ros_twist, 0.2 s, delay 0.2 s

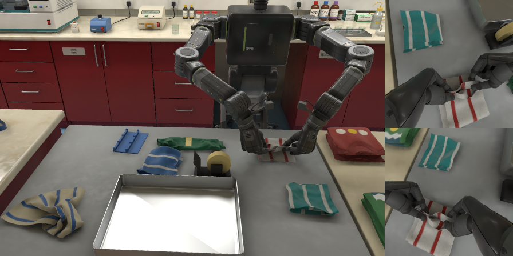R 553 -13 836, -52 52 -68, 80 1 -60, 0, tips 16 42 123, 17 54 125, 7 45 63, -10 43 56, -22 42 51. L 551 61 836, -51 -54 -67, -80 0 60, 0, tips 14 -38 126, 17 -52 126, 6 -45 63, -10 -43 56, -22 -41 51. Base. Camera 1577 -237 1520, -86 -4 -51, -4 100 0

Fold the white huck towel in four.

right_twist: {linear: {x: -0.001, y: 0.003, z: -0.002}, angular: {x: 0.01, y: 0.02, z: 0.01}}
right_gripper: {position: 0.000}
right_thumb: {thumb_x: 0.000, thumb_y: 0.000, thumb_z: 0.000}
right_index: {index_x: 0.000, index_y: 0.000, index_z: 0.000}
right_middle: {middle_x: 0.000, middle_y: 0.000, middle_z: 0.000}
right_ring: {ring_x: 0.000, ring_y: 0.000, ring_z: 0.000}
right_little: {little_x: 0.000, little_y: 0.000, little_z: 0.000}
left_twist: {linear: {x: 0.000, y: 0.000, z: 0.000}, angular: {x: 0.00, y: 0.00, z: 0.00}}
left_gripper: {position: 0.000}
left_thumb: {thumb_x: 0.000, thumb_y: 0.000, thumb_z: 0.000}
left_index: {index_x: 0.000, index_y: 0.000, index_z: 0.000}
left_middle: {middle_x: 0.000, middle_y: 0.000, middle_z: 0.000}
left_ring: {ring_x: 0.000, ring_y: 0.000, ring_z: 0.000}
left_little: {little_x: 0.000, little_y: 0.000, little_z: 0.000}
cmd_vel: {linear: {x: 0.000, y: 0.000}, angular: {z: 0.00}}
